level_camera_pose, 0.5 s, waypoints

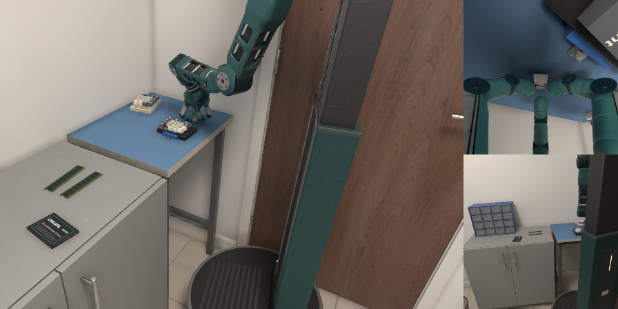R -91 617 1289, -8 91 42, -94 -21 27, 15, tips 0 -17 136, 15 9 137, -11 6 134. Base. Camera 632, 5 52 86, 100 -9 0
R477654572492591542406479527015t500500500i500500500m500500500 B500500500

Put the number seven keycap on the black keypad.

R472643565471580552405481475000t500504498i495497497
